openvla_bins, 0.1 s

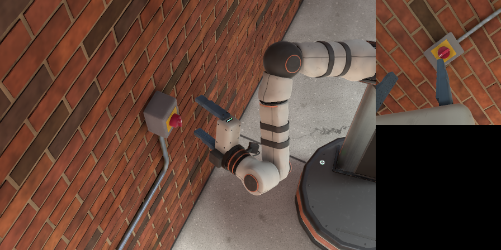R 31 17 1374, -66 -51 55, -2 75 66, 96. Camera 2280, -6 -47 -88

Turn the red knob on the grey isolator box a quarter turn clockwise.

125 131 136 131 115 129 255
